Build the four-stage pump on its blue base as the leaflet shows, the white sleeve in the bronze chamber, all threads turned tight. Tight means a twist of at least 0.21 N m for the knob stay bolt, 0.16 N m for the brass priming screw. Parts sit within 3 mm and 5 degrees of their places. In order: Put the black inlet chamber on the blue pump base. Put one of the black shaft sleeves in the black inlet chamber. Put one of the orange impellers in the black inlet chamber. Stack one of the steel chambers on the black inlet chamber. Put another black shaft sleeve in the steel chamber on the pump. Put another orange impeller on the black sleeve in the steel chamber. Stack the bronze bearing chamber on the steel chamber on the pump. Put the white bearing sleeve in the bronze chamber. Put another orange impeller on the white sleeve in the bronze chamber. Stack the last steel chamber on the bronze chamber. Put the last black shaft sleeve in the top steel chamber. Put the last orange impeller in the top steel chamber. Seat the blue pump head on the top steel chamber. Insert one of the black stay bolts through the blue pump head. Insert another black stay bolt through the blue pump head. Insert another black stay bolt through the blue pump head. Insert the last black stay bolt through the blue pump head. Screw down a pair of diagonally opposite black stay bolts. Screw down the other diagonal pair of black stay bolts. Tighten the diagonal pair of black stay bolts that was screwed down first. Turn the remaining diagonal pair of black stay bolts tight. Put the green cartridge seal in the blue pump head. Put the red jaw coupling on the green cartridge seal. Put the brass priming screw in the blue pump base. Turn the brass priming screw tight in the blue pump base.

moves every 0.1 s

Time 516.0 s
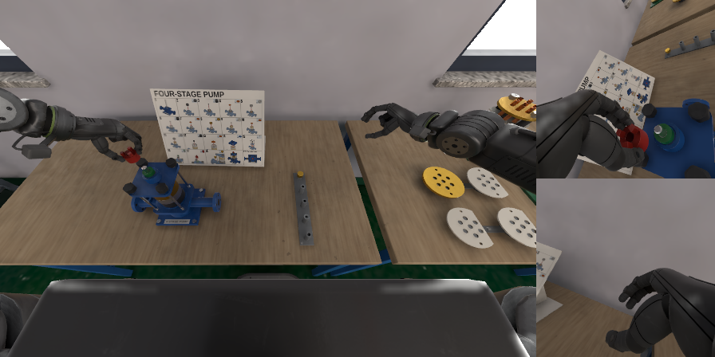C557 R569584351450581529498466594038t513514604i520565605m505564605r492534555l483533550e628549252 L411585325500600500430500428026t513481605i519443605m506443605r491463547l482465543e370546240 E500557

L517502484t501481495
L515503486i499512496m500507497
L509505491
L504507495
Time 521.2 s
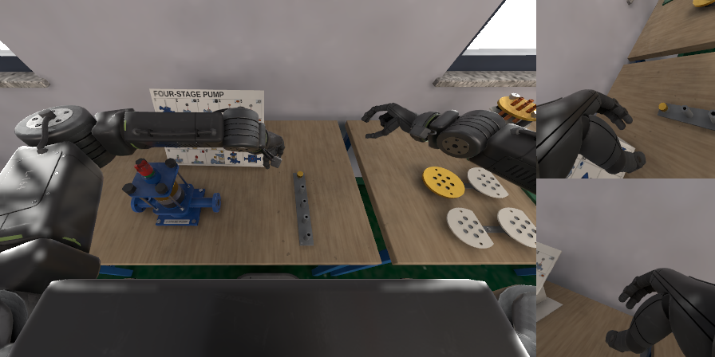C557 R568584351450581529499466594038t513514604i520565605m505564605r492534555l483533550e628549251 L504602334500600500446499416039t513486604i520435605m506435605r491466555l482467550e416555308 E500557

L561530514501496499500
L554536519501496499500
L546544524
L534549529501497500500
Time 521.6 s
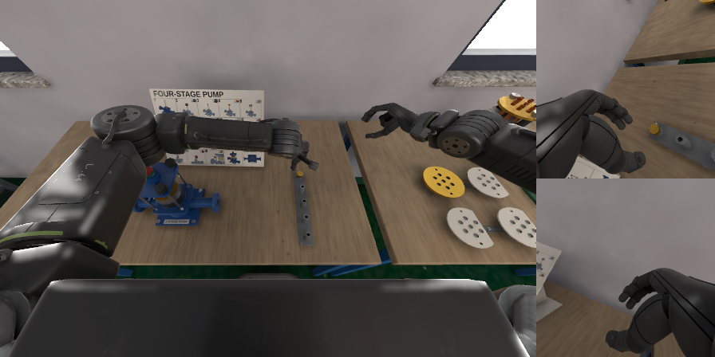C557 R568584351450581529499466594038t513514604i520565605m505564605r492534555l483533550e628549252 L524613341500600499450499414039t513486604i520435605m506435605r491466555l482467550e436560313 E500557

L522552531
L512548530
L504541525
L500530518
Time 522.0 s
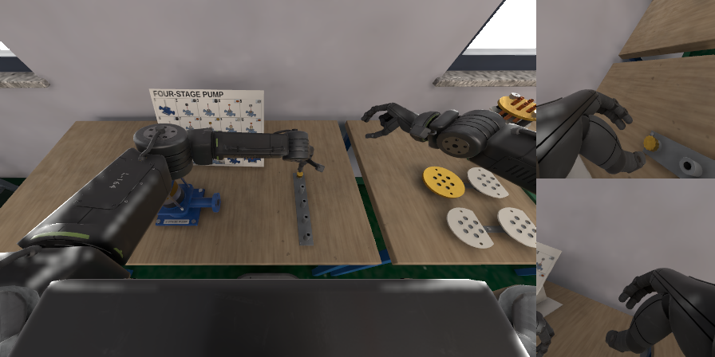C557 R568584351450581529499466594038t513514604i520565605m505564605r492534555l483533550e628549251 L530629350499600499451499413039t513486604i520435605m506435605r491466555l482467550e446569312 E500557

L498517510
hold
hold
hold
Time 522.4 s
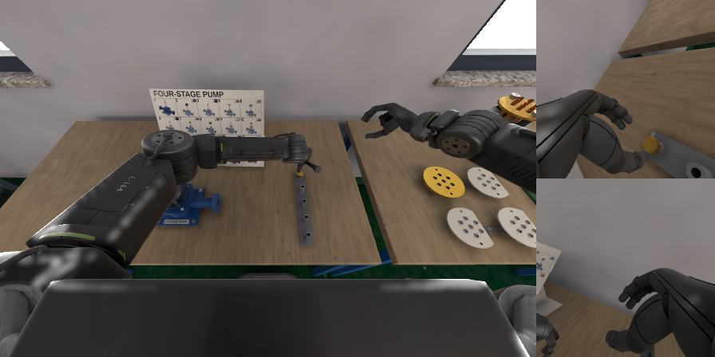C557 R568584351450581529499466594038t513514604i520565605m505564605r492534555l483533550e628549251 L530633353500600500451500413039t513486604i520435605m506435605r491466555l482467550e448571311 E500557

hold
hold
hold
L498499499
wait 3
L499508501
